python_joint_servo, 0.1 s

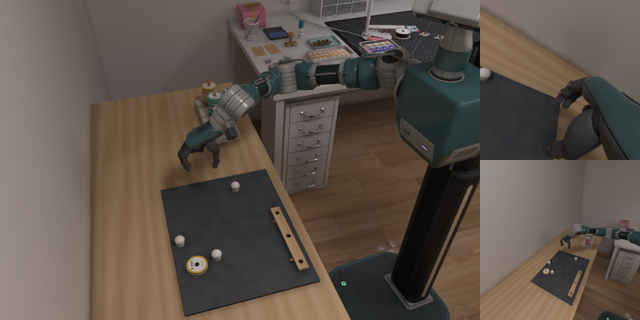R joints 66 47 -58 99 42 -86 59, 632 -214 154, 2 0 -100, 96 -29 2, 59, tips 15 9 124, 24 84 125, 7 84 125, -10 40 66, -22 39 60. Torso joints 657. Base. Camera 825 700 948, -25 -72 -64, -94 34 -3
arm.servo_j([1.146, 0.812, -1.005, 1.720, 0.732, -1.506, 1.025])
arm.gripper.move(0.059)
arm.move_thumb(0.015, 0.009, 0.124)
arm.move_index(0.024, 0.084, 0.125)
arm.move_middle(0.007, 0.084, 0.125)
arm.move_ring(-0.010, 0.040, 0.066)
arm.move_little(-0.022, 0.039, 0.060)
torso.move(0.657)
base.move(0.000, 0.000, 0.000)

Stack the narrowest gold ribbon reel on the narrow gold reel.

arm.servo_j([1.169, 0.638, -1.045, 1.620, 0.641, -1.563, 1.109])
arm.move_thumb(0.015, 0.010, 0.124)
arm.move_index(0.024, 0.083, 0.125)
arm.move_little(-0.021, 0.039, 0.059)
